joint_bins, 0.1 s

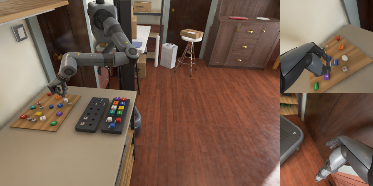R joints -59 14 0 98 45 -22 -40, 28 -368 568, -25 1 -97, 97 0 -25, 96, tips 17 -13 122, 29 106 123, 6 107 125, -18 107 121. L joints -27 53 23 119 76 -66 -30, 411 455 907, 1 0 -100, -87 50 -1, 3, tips 16 -32 123, 25 -59 125, 6 -44 65, -13 -41 58. Torso joints 689. Base. Camera 271 1337 1468, -30 -76 -58, -93 36 1

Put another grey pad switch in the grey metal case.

128 128 128 128 128 128 128 255 128 128 128 128 128 128 128 128 128 128 128 128 118 123 139 129 129 128 126 2 128 128 128 128 128 128 128 128 128 128 127 127 128 128 128 128
